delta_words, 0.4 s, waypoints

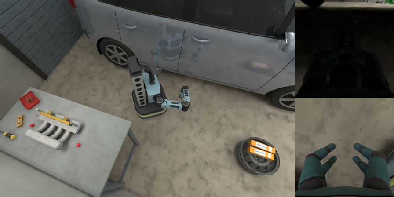R 363 1773 953, 0 100 0, -82 0 -57, 42, tips 18 -29 131, 19 29 131, -19 29 131, -19 -29 131. L 100 1912 1617, 33 33 88, 94 0 -35, 0, tips 18 8 125, 19 -2 123, -19 -20 131, -19 19 130. Base. Camera 1950, -6 88 47, 100 6 0

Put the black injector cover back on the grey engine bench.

R close 1i500500500m500500500r500500500 L right 11 away 33 ccw 1 open 12t500510504i500487506m500509497r500492498 B500500500
